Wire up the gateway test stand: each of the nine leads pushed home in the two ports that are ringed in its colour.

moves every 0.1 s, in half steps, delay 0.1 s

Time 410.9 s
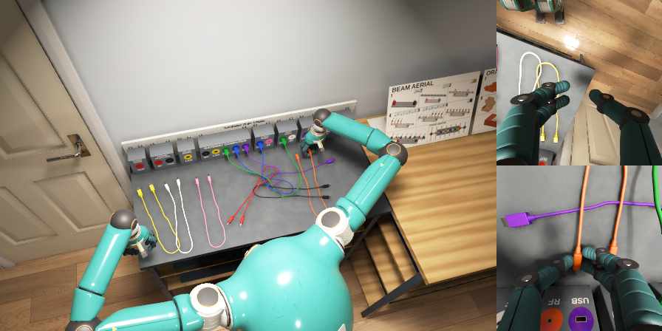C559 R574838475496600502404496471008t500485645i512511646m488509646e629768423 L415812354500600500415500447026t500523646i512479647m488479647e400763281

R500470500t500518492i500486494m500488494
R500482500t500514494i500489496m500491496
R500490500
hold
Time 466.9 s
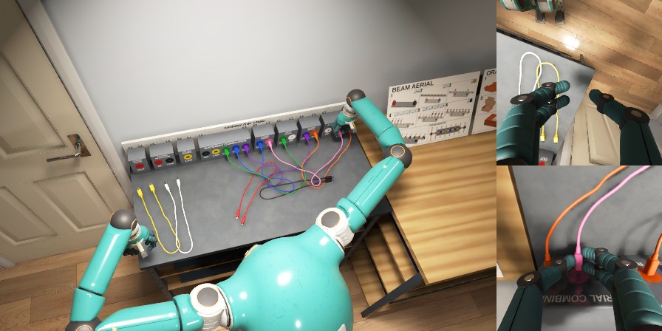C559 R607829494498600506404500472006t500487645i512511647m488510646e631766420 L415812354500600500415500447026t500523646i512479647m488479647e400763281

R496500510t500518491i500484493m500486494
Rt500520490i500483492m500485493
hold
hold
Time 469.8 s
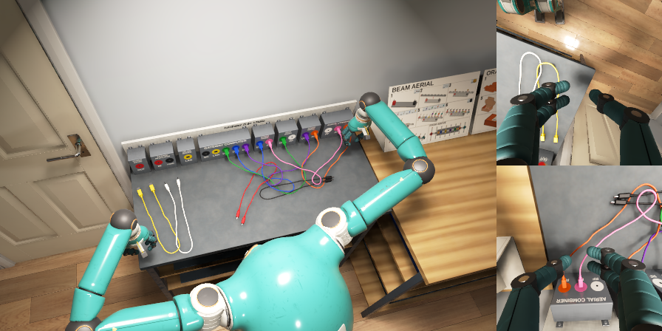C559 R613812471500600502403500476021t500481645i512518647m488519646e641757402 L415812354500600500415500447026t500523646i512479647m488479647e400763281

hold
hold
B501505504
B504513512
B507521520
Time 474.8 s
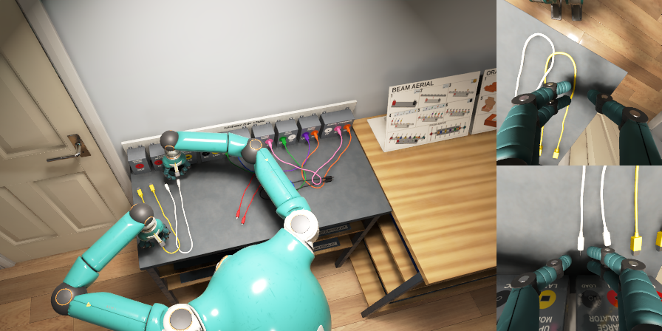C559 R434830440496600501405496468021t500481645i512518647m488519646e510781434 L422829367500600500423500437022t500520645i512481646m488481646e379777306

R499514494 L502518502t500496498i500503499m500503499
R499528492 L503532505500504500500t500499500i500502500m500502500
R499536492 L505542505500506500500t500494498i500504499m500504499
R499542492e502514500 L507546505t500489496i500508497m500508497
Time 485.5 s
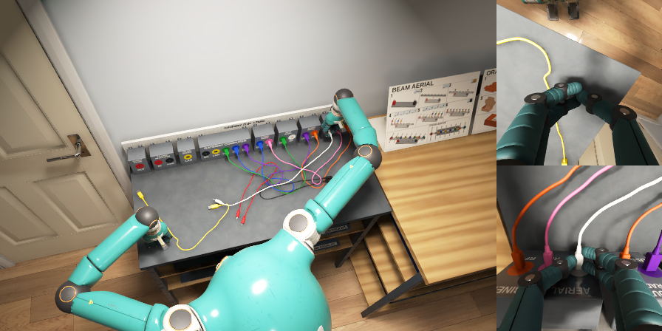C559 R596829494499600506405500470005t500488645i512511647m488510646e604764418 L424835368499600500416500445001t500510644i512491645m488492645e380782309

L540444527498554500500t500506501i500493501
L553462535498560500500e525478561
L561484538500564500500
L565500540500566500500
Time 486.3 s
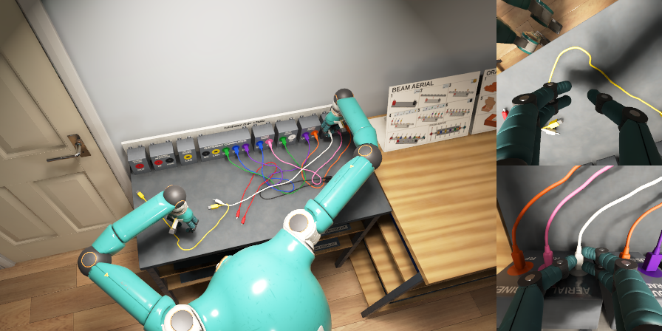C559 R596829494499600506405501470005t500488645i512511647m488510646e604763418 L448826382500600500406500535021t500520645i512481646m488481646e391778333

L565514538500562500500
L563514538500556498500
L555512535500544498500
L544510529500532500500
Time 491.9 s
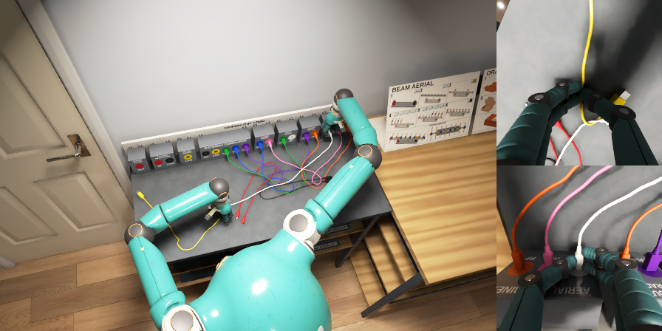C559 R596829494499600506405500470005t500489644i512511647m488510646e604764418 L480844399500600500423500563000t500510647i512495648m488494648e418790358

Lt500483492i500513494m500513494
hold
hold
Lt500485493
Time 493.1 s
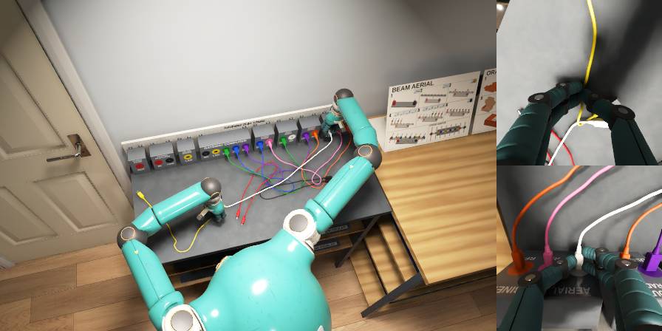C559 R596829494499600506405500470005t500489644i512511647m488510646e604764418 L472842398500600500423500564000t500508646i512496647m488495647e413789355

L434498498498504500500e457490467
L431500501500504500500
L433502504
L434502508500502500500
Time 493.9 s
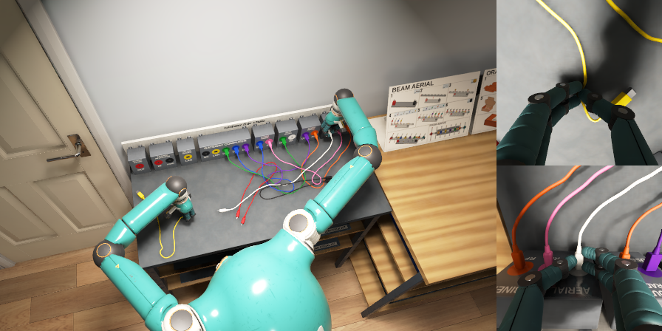C559 R596829494499600506405500470005t500489644i512511647m488510646e604764418 L442842399501600500426501567000t500507646i512496647m488495647e397788341

L435504524
L437504525500502500500
L437506525500502500500
L444506522
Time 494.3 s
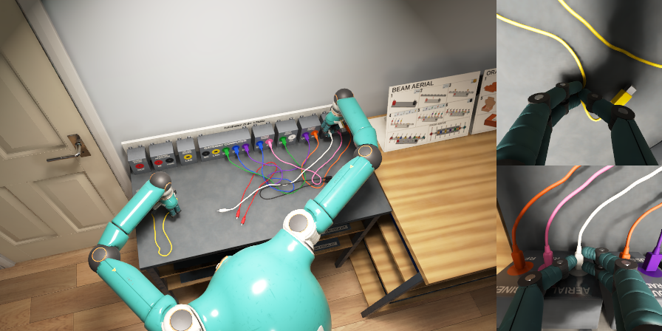C559 R596829494499600506405501470005t500489644i512511647m488510646e604764418 L428842404500600500427501569000t500507646i512496647m488496647e394788338

L453504519500502500500
L463502515
L474502512
L485504508
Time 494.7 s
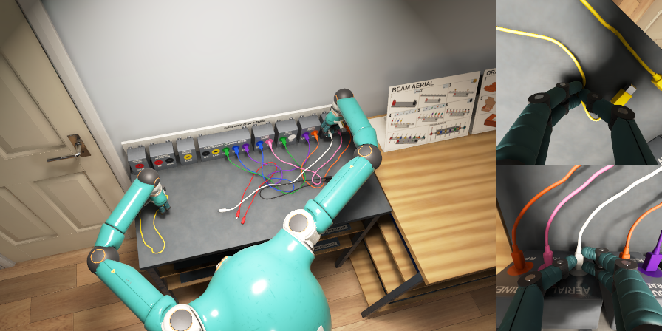C559 R596829494499600506405501470005t500489644i512511647m488510646e604764418 L419843407501600499428501570000t500507646i512496647m488496647e394788337

hold
hold
hold
hold
R495500509t500516493i500486495m500488495 L507502505
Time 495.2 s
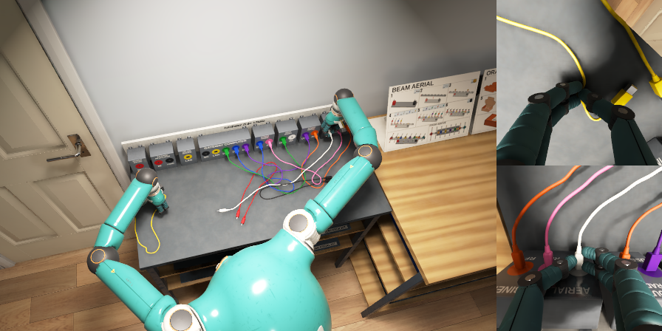C559 R596829494499600506405501470005t500489644i512511647m488510646e604764418 L418843407500600500428501570000t500507646i512496647m488496647e394788337

R497500504t500501500i500499500m500499500 L516502504e505492507
R500500502t500499500i500501500m500501500 L527502506
Rt500498500i500502500m500502500 L540502506
R500502502t500497499i500503499m500503499 L554502506
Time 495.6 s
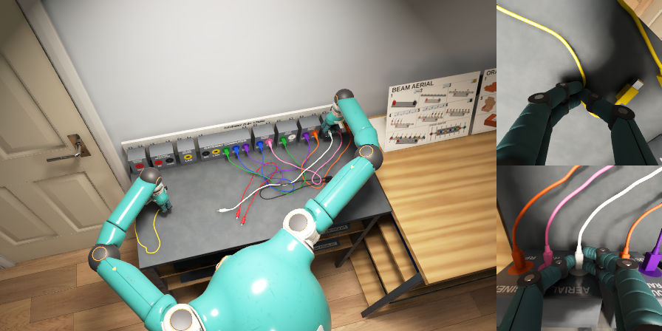C559 R596829494498600507405500469009t500486645i512513648m488512647e605763417 L422843408500600499428501569000t500507646i512496647m488496647e394787338

R500500500t500495499i500506499m500506499 L558502507
R501490496t500494500m500507500 L554502506
R500478488t500497501m500507501 L546502505
R500460476i500501500m500503501 L532502503
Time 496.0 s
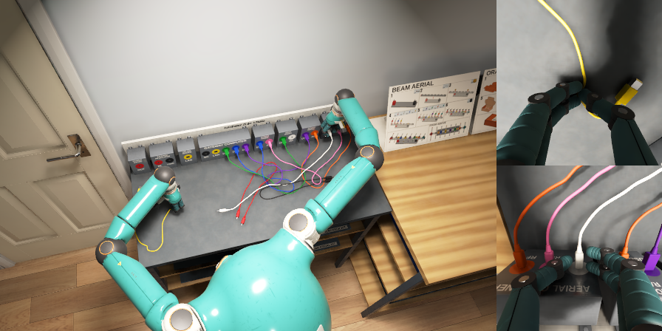C559 R596828493498600507405500469020t500481645i512518647m488518646e605763416 L434844409500600500428501570000t500507646i512496647m488496647e399788343

R494446463498498500500m500500501 L520502501t500486493i500511495
R472442447498490500500m500499500e528494460 L510500500t500493496i500505497m500504497
R447448435498480502500e531498458 Lt500505499i500492499m500492499
R426468432498474502500 Lt500514500i500484500m500484500
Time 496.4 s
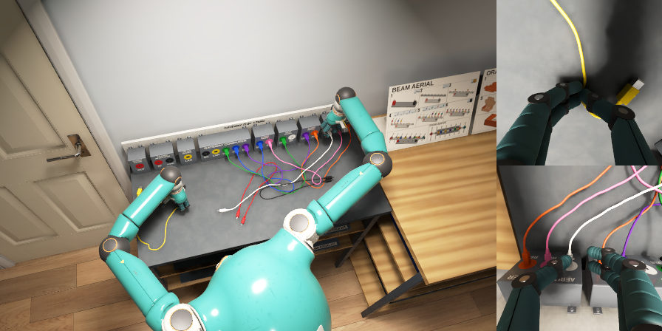C559 R592816484498600507407501464021t500481646i512519647m488519647e610761409 L438844410500600500428501570000t500507646i512496647m488495647e401788345

R409488433498472500500 Lt500516500i500482500m500482500
R403500434498470500500 Li500485500m500485500
R403502436498468500500 Lt500505500i500494500m500494500
R402502438498466502500 Li500499500
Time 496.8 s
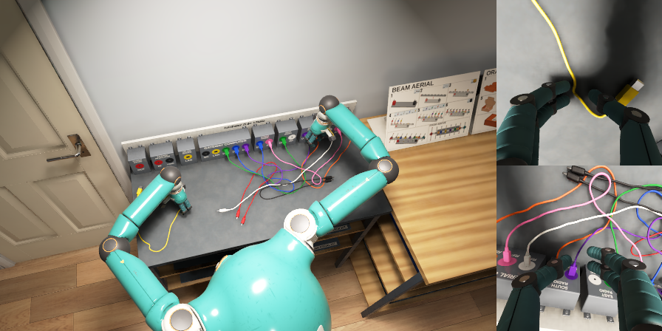C559 R573814469497600506417501445021t500481646i512519647m488519647e614760404 L438844410500600499428501570027t500522645i512478646m488478646e401788345

R402504438496464501500 L500498500m500501500
R404504439496462501500e486506524 L500488500
R404502439498462502500e481508531 L500476500m500501500
R404500441498462502500 L498456498
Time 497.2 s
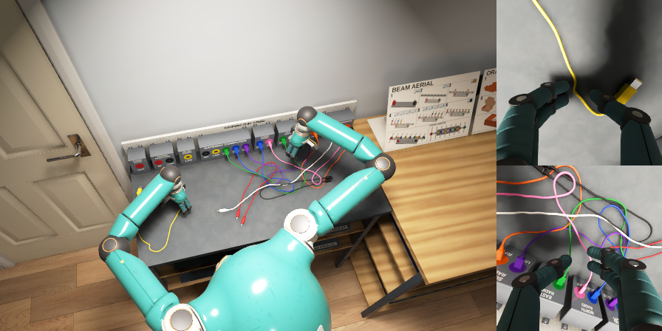C559 R552814455496600504435500424021t500481646i512519647m488519647e612761406 L438842410500600500428501570028t500523645i512478646m488478646e401788345

R404502439498462500500 L497438495
R404504439498462500500 L489424480500490500500
R404504439496462501500 L478420462500478500500
R404502439496462501500 L463434440500468500500e459464451
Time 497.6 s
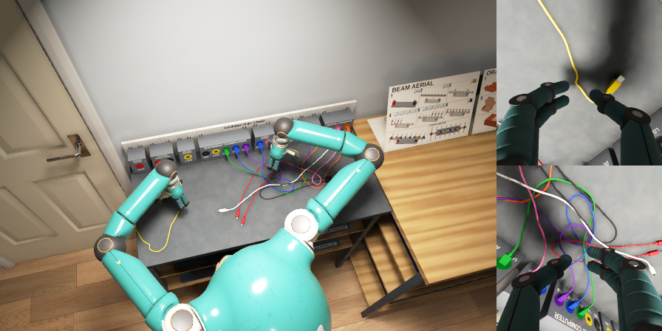C559 R531815442496600502459500409021t500481646i512519647m488519647e605761416 L436828407500600500425500566028t500523645i512478646m488478646e399781344

R404502439498462500500 L455454424498460500500e450472433
R405502437498464500500 L450472415498454500500e447482421
R404502439498466502500 L446484415498452500500e450490415
R402504438498466502500 L446492415498452500500e455490410
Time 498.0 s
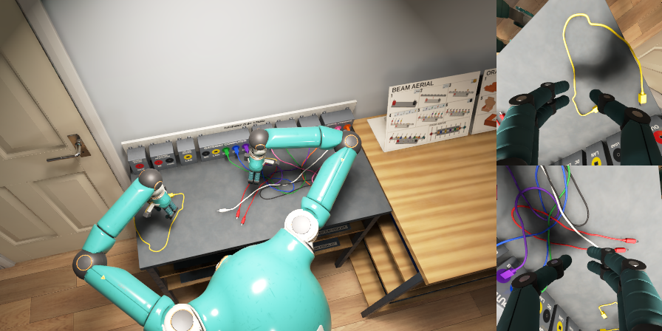C559 R510815428496600499486499401021t500481646i512519647m488519647e588761429 L426819390500600500408500539028t500523645i512478646m488478646e389775330

R402502438498468502500 L448492415498450500500
R404500439498470500500e385498535 L450488415498448500500
R410504440498474500500e387496523 L450492415498448498500
R423502450498480502500e403496511 L448490415500450500500
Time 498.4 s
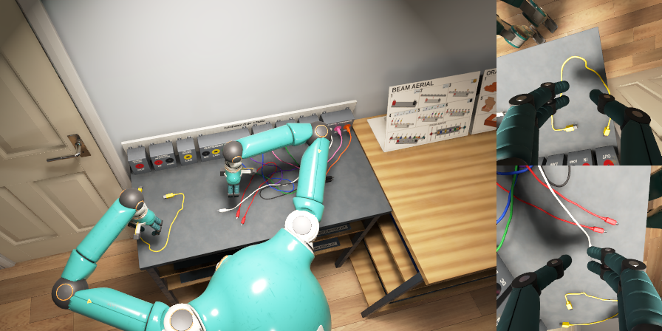C559 R489816414497600497510497401021t500481646i512519647m488519647e564761439 L415817371500600500400500502028t500523645i512478646m488478646e381773310

R437502460498484502500 L448488415500450500500
R458502471500490500500 L450490415498450500500
R473502482500494500500 L448490415498452500500
R487500492 L448490417498456500500
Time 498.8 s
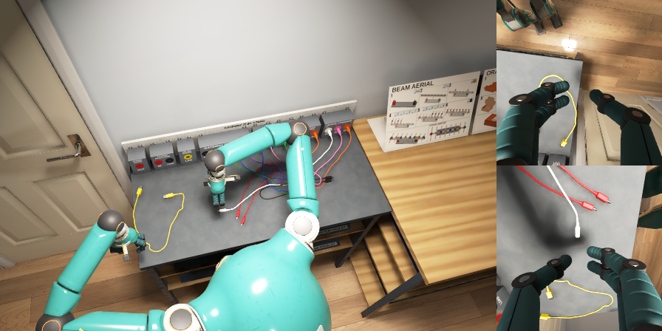C559 R477816406498600496520496402021t500481646i512519647m488519647e546761440 L404815352500600500407500464028t500523645i512478646m488478646e378770286

L452490420498462500500
L458490431500470500500
L466492444500476500500
L476496462500484500500
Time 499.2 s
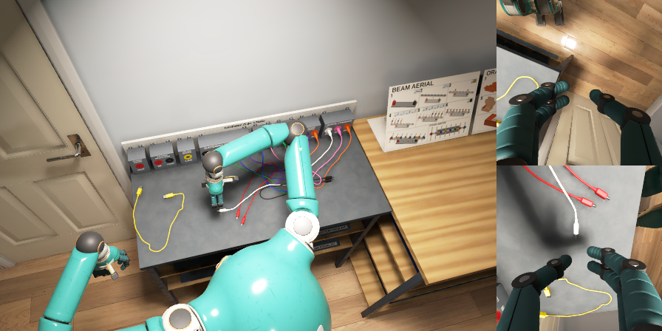C559 R476816405497600495521496402021t500481646i512519647m488519647e544761440 L394812336500600500419500441028t500523645i512478646m488478646e383766264

L484498475500492500500
L492498489
hold
hold
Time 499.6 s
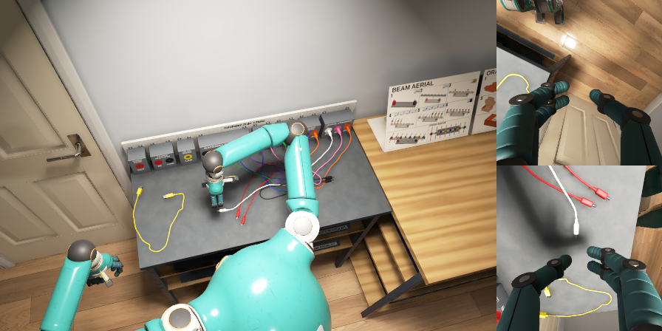C559 R476816406497600495521496402021t500481646i512519647m488519647e544761440 L391812331500600500423500436028t500523645i512478646m488478646e386764257

hold
hold
L500500498
hold
hold
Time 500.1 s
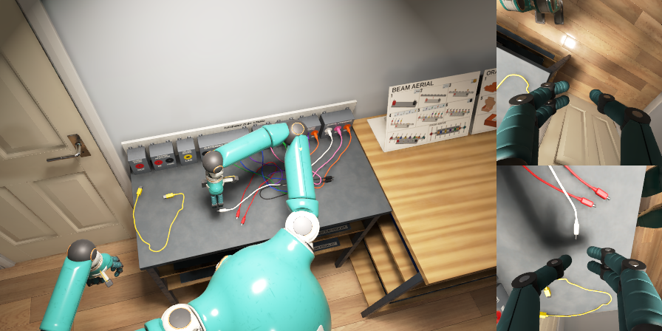C559 R476816406497600495521496402021t500481646i512519647m488519647e544761440 L391812331500600500423500436028t500523645i512478646m488478646e386764257

hold
R504506503
R510512504
R517522505
R523534506
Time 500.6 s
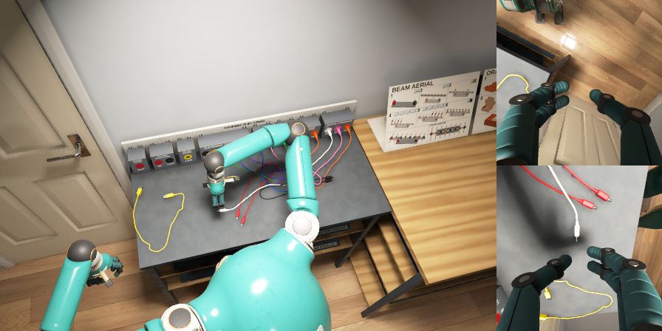C559 R477818406497600496521496402021t500481646i512519647m488519647e545762441 L391812331500600500423500436028t500523645i512478646m488478646e386764257

R523548508
R519560507
R512568504500502498500e503522505
R504568501e493524505
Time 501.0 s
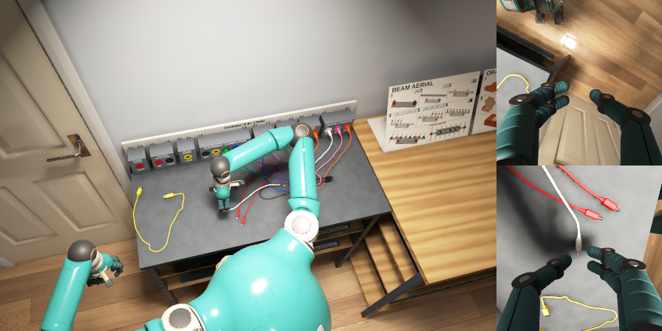C559 R482830408497600495521496402021t500481646i512519647m488519647e550766442 L391812331500600500423500436028t500523645i512478646m488478646e386763257

R500558500502500500500
R502548498
R500530498
R500520500
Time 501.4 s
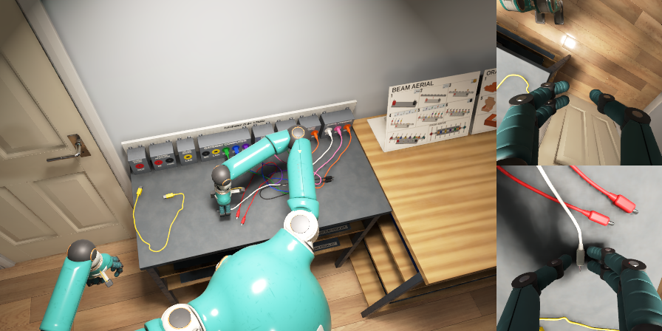C559 R482841408498600496520497402021t500481646i512519647m488519647e549772443 L391812331500600500423500436028t500523645i512478646m488478646e386764257

R500510502
R500504500
Rt500499500 L500500500
hold
Rt500503500i500496500m500496500
R500504498t500504501i500495500m500495500
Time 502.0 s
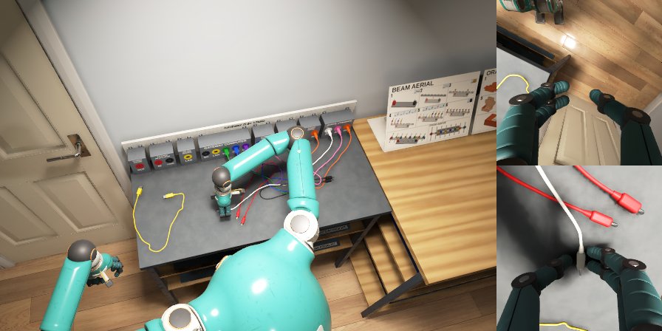C559 R482843408498600497520497402021t500481645i512519647m488519647e548773443 L391812331500600500423500436028t500523645i512478646m488478646e386764257

R502508498i500495500m500495500
R502508498498498500500t500505500i500495500m500495500
Rt500505500i500495500m500495500
Rt500506500i500495500m500495500
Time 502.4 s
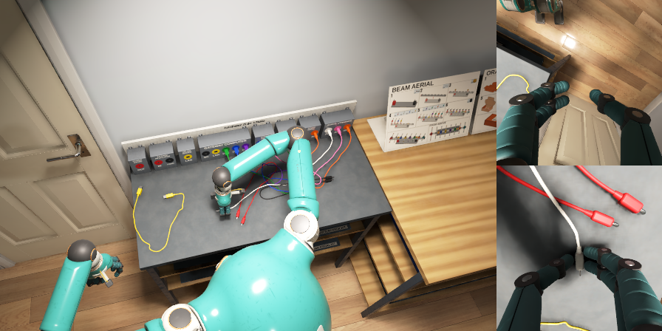C559 R482843408497600497521498402013t500484646i512514647m488514647e548773443 L391812331500600500423500436028t500523645i512478646m488478646e386764257

Rt500501500i500495500m500494500
R503502494t500505498i500496498m500496498
R503494494t500513494i500491495m500491495
R500480498t500521490i500486493m500487493
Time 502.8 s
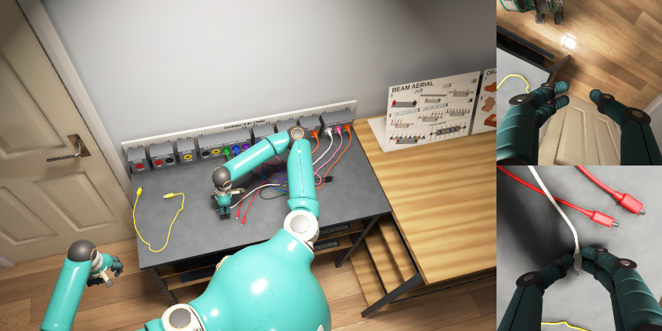C559 R482843408497600497521498402009t500484646i512510647m488510647e548773443 L391812331500600500423500436028t500523645i512478646m488478646e386764257

R500466500t500522489i500485493m500486493
R500460500t500515493i500489495m500490495
R498462500t500514494i500490496m500490496
R498470502
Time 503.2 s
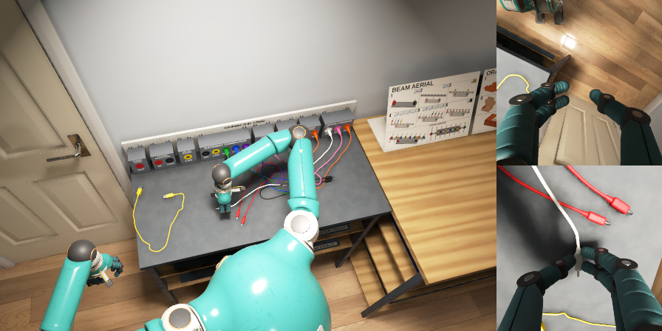C559 R482837407497600496521497402006t500487645i512510646m488510646e549770443 L391812331500600500423500436028t500523645i512478646m488478646e386764257

R500480500
R500490500
hold
R500500500
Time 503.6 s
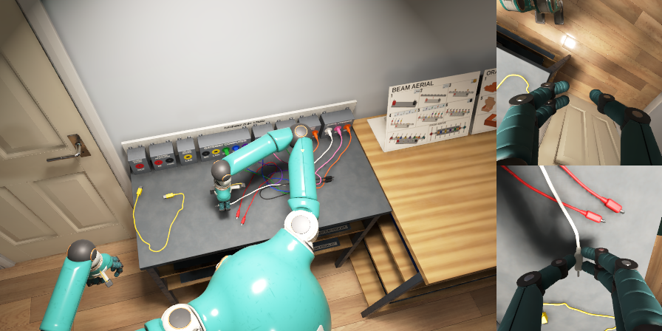C559 R482832407498600496521497402006t500487645i512510646m488510646e550768442 L391812331500600500423500436028t500523645i512478646m488478646e386764257

hold
R502500500
R506492503500502500500
R509480507
R514464512500506500500e523478495
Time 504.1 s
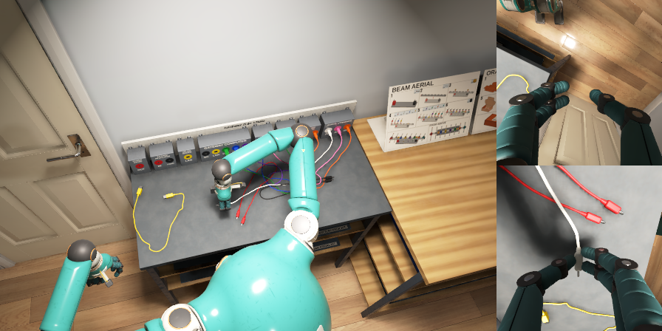C559 R483831408498600496520497402006t500487645i512510646m488510646e550768442 L391812331500600500423500436028t500523645i512478646m488478646e386764257

R522450518500512500500e532470489
R531434523500518500500e545464485
R538422528500522498500
R541412533502526498500
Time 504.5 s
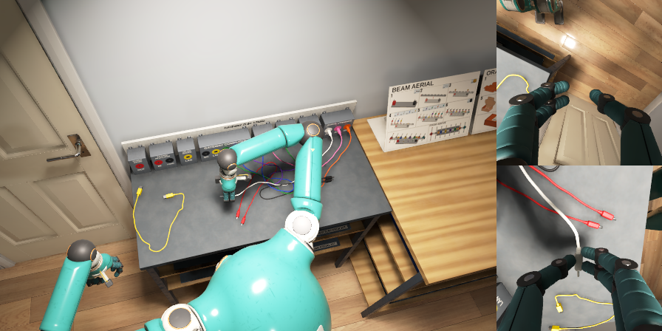C559 R488818412497600497510497401006t500487645i512510646m488510646e558762440 L391812331500600500423500436028t500523645i512478646m488478646e387763257

R543410535502530500500t500515493i500488495m500489495
R548416540502532500500t500517492i500487494m500487494
R555426547502534498500t500519491i500485493m500486494
R562440556502536498500t500520490i500484493m500485493
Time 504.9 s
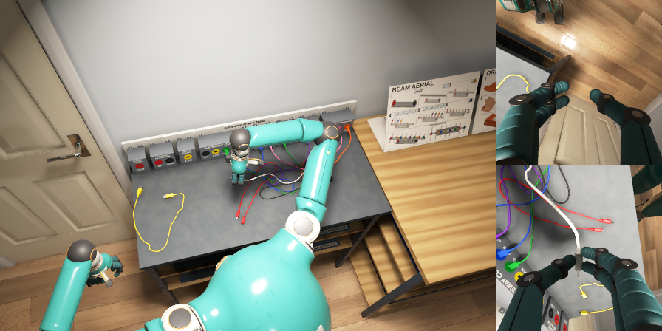C559 R499800421496600499487498401006t500487645i512510646m488510646e570756436 L391812331500600500423500436028t500523645i512478646m488478646e386763257

R567452563502536500500
R570468568502536500500t500519490
R574480570502538498500t500514494i500489495m500489496
R574486570502538498500t500513494m500490496
